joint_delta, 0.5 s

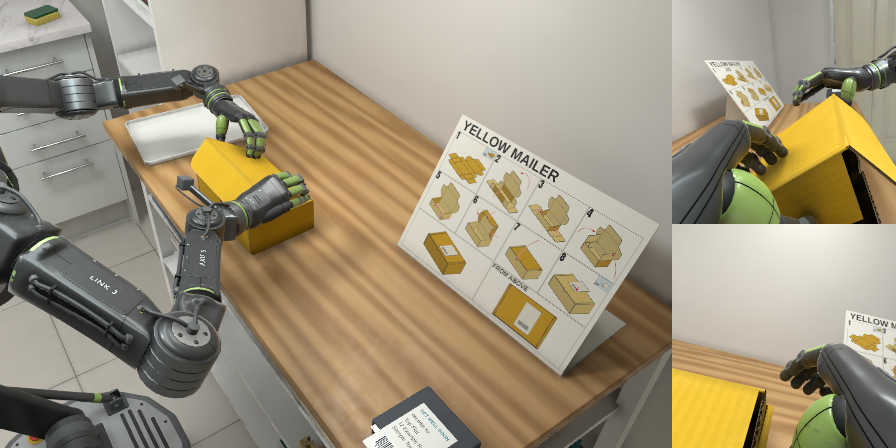R joints 50 55 -75 120 -16 -46 111, 533 -127 985, 55 45 -70, 82 -11 57, 81, tips 6 -5 120, 21 91 126, 4 91 125, -13 91 121, -27 92 108. L joints 56 27 -49 53 125 -75 -52, 545 85 965, -34 -62 -71, -46 77 -45, 67, tips 21 -9 125, 21 -90 125, 4 -91 125, -13 -85 122, -27 -86 109. Torso joints 460. Base. Camera 79 -1022 1761, 42 64 -65, 83 -55 0

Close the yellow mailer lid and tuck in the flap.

R685579433630832473285492t508507503i500500500m500500500r500500500l500500500 L500491496475496485482505t494506499i500501500m500502500r501499500l500500500 T501 B500500500
